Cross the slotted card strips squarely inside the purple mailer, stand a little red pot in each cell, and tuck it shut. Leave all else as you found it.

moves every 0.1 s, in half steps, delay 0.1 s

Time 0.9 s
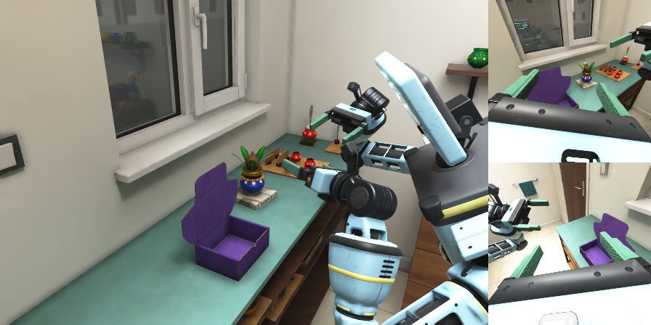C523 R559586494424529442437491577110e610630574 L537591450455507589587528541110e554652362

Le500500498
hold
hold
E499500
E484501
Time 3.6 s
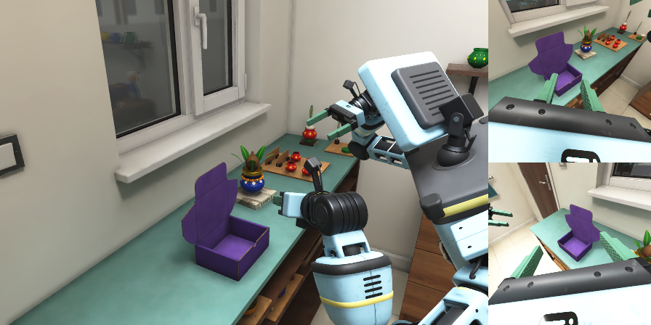C523 R556590516412540475470493595110e618624580 L522607427473545585596519521044e560645343

R497514564500536490500 L452552423469512481500
R500516561502536491500 L452552423468510482500e495472491
R503516561500536490500 L452552423468510482500
R505516561499536492500e529474515 L457548429471510482500
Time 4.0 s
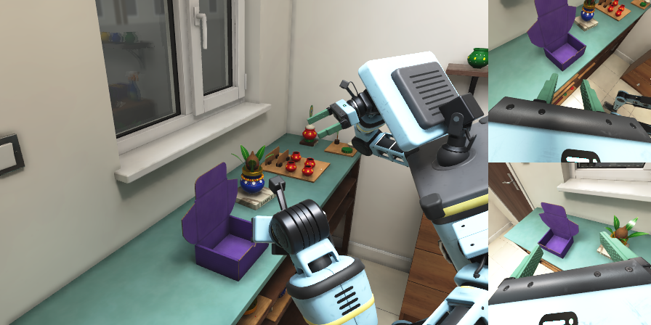C523 R556593530412547500496494600110e622621583 L511619410488566574599508509044e560639340

R508516557499536492500e542460521 L462540439476508486500e493456487
R513518557499536492500e539462518 L472528455482506491500e500464484
R518520555496536492500e533470513 L482518471489504494500e499474492
R519520553496536492500e533472513 L492510488
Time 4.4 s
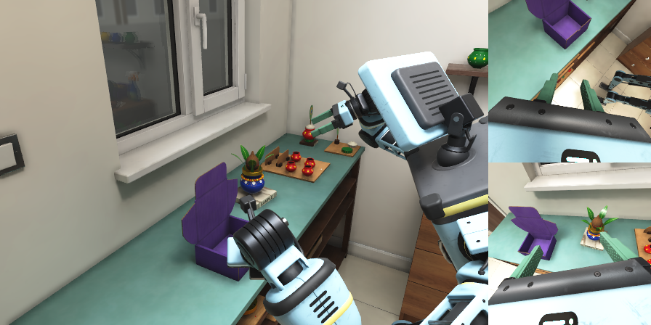C523 R558597542418552522523495597110e630614586 L505625400498576565600500503044e559632338

R520522555498536493460e537468512 L497504498498500499500
R525524556497536495460e537472509
R528526555495536493460e535482510
R531532558495536493460e532488508
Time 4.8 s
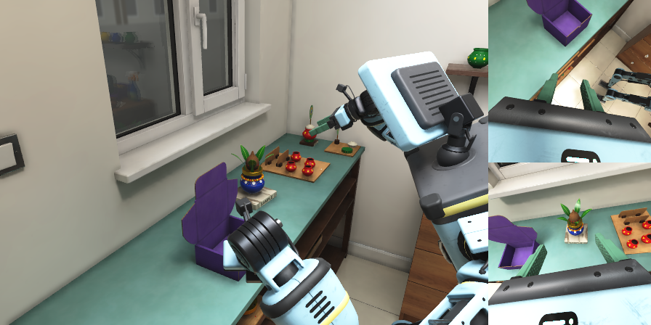C523 R564603555429557542548496587079e638609589 L505626400499576565600499503044e559632338

R534532560495536493460e535492507
R537536563493536492463e537504509
R538536568492536494500e538508507
R539542572492536494500e546512506
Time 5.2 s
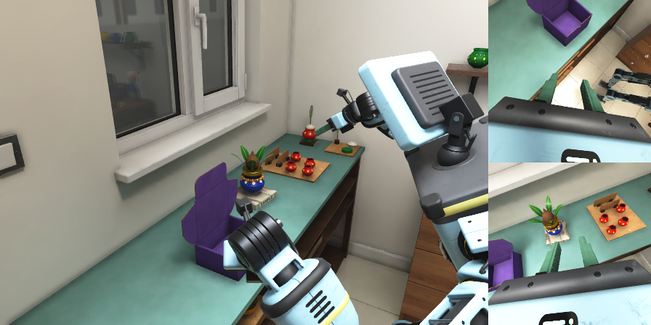C523 R571610569446562557570497571028e647609590 L505626400498576565600500503044e559632338

R543544575492536494500
R544544579492536494500
R546548583491536495500
R547548586491534495500
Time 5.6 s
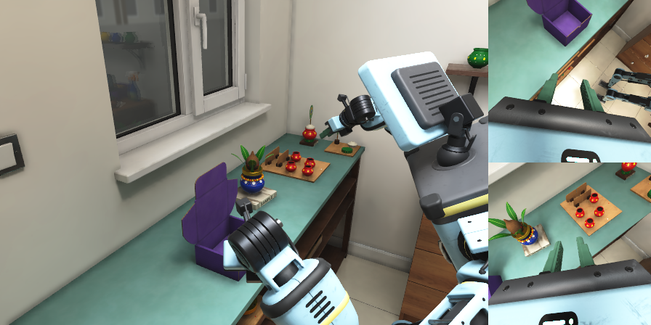C523 R581620586465568565587497550028e659611591 L505626400498576565600500503044e559632338

R545548587490534497500
R547550586491534498500
R545550585491534498500
R545548585491536498500
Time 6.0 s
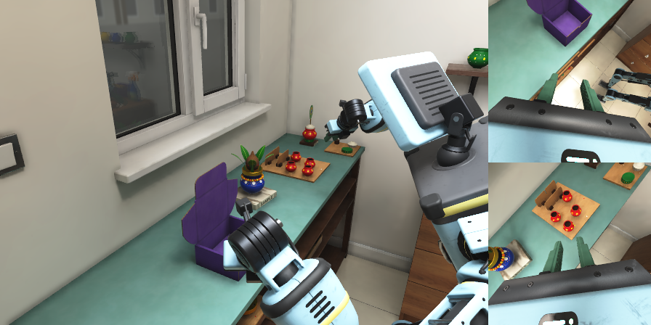C523 R591631605484573566597498526028e671612591 L505626400498576565600500503044e559632338

R545548585493536499500
R546548583492536501500
R546546580492536501500
R543546578493536502500
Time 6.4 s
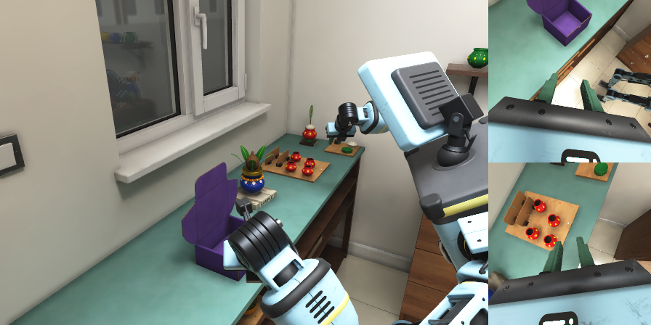C523 R601642624502578563600499498028e676612590 L505626400498576565600500503044e559632338

R543544575494536501500
R542542572494536501500
R539542570495536503500
R539542570495536503500
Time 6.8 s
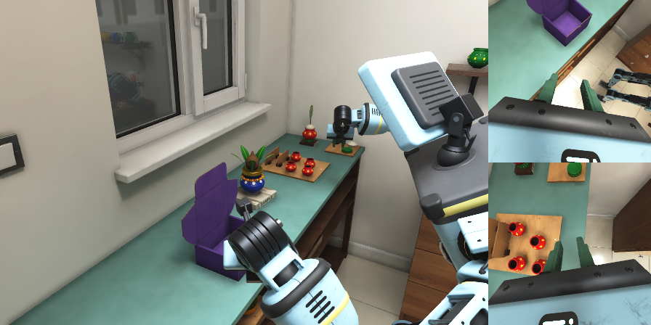C523 R610651640518581556596500471028e675613590 L505626400498576565600500503044e559632338

R540540565496536502500
R533536557498534503500
R528530548499528502500
R519520533499520502500
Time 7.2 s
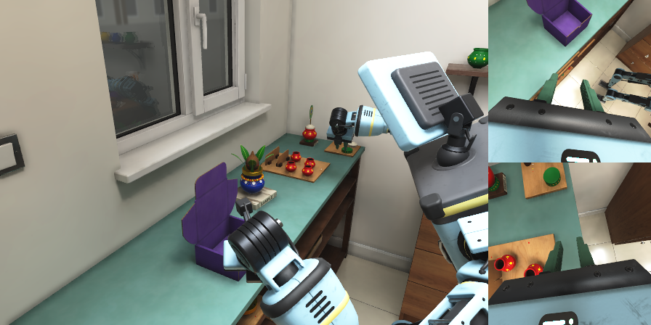C523 R618659653530583548585500448028e670615591 L505626400498576565600500503044e559632338

R512510520500512500500
R505504509500506500500
hold
hold
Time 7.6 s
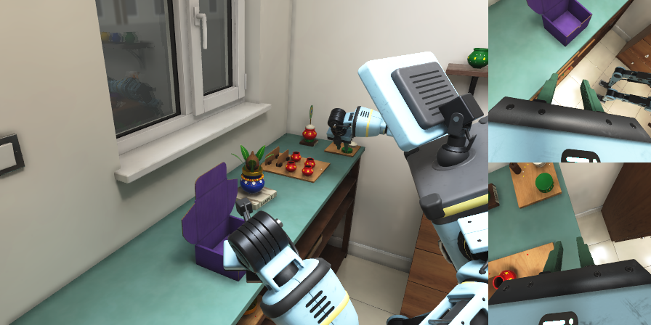C523 R620661656532583546582500442028e668616591 L505626400498576565600500503044e559632338

hold
R500500500 B503499501
B513498503
B527496506
L493504502498500499500 B541494510
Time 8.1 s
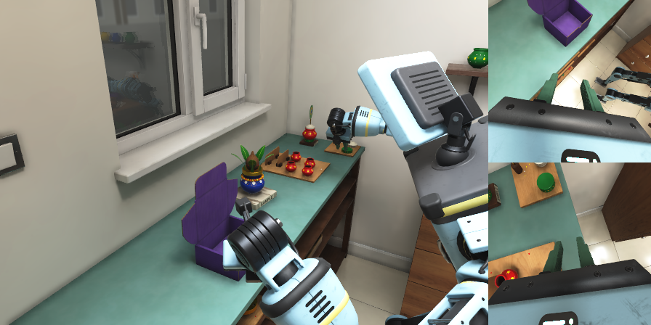C523 R616660657532583546582500443028e662616593 L502625400498576565600500503044e555632339

B551492512
R496504502 B557491513
B559491514
B557491514
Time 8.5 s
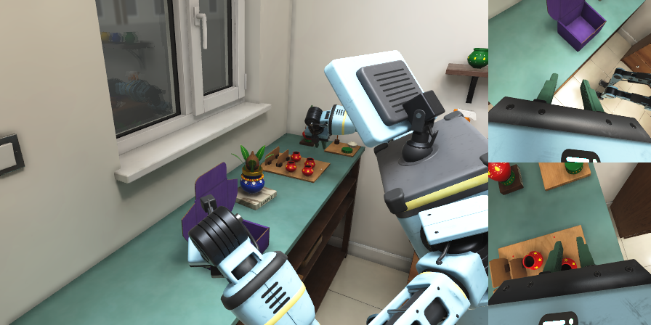C523 R586661665530583547584500446028e633616603 L482625404496577564600500507044e537632345

B551492513
B542494510
B531495507
B517497504
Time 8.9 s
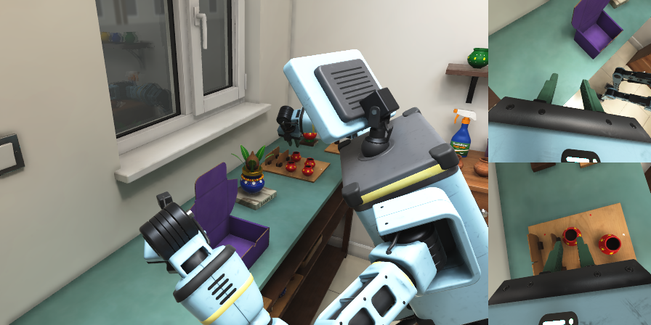C523 R558661671529583548586499449028e610616610 L464626407494577564599499511044e522632349

hold
hold
hold
hold
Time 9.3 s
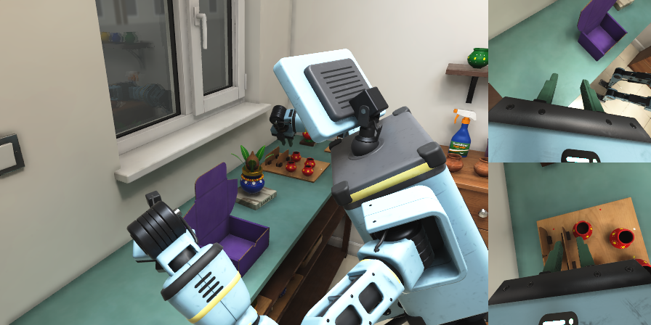C523 R556661671528583548586500449028e609616611 L462625406493577564599500511044e521632349

hold
hold
hold
R486502503
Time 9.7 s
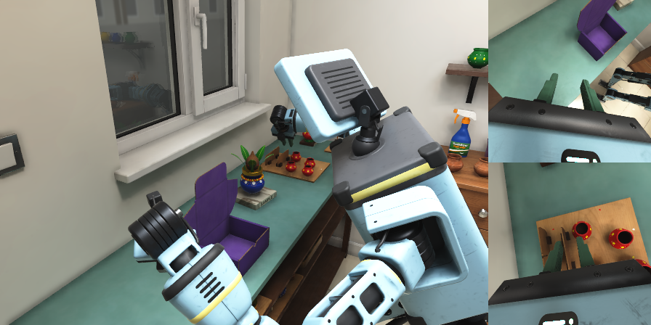C523 R556661671528583548586500450028e609616611 L462626407493577564599500511044e521632350

R471506508499500501500
R449514513496498502500
R435518519496498502500
R433522519497498503500
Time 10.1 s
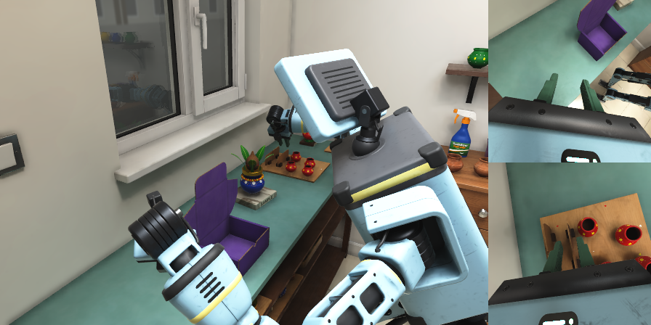C523 R547663674527584547587499450028e597620610 L462626407493577564599500511044e521632350

R442522517
R461518512
R478512506
R490504505
